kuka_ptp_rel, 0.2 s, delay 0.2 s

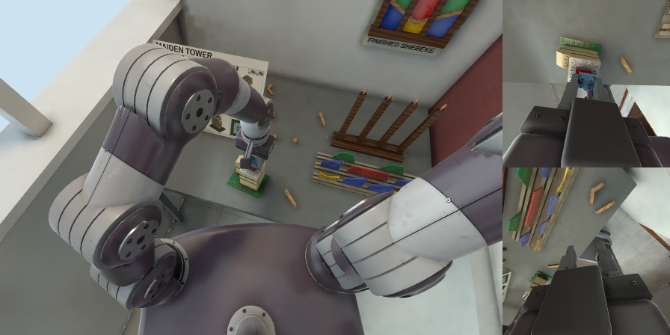R joints 65 -11 35 117 0 38 0, 174 -431 224, 1 -1 -100, -91 -42 0, 43. L joints -37 17 30 97 0 36 7, 359 -37 164, 0 0 -100, -49 -87 0, 31. Torso joints 687. Base. Camera 5 -5 784, 47 -3 -88, -6 -100 0

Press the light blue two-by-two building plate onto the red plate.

L: PTP_REL {A1 0.03, A2 0.24, A3 0.24, A4 0.00, A5 0.00, A6 -0.49, A7 -0.03}
L: GRIP(0.0)
